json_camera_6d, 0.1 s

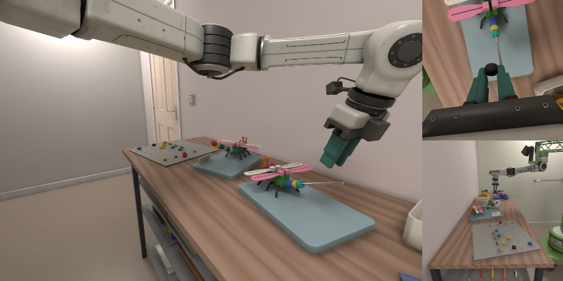R 268 42 422, -12 83 54, 93 -9 34, 20. Base. Camera 325, -1 -97 -23
{"arm": {"position": [0.268, 0.042, 0.422], "rotation": [-0.335, -0.550, 0.765, 0.935, -0.091, 0.343], "gripper": 0.020}, "base": [0.000, 0.000, 0.000]}

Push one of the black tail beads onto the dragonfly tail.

{"arm": {"position": [0.292, 0.057, 0.402], "rotation": [-0.320, -0.670, 0.670, 0.932, -0.095, 0.351], "gripper": 0.013}, "base": [0.000, 0.000, 0.000]}
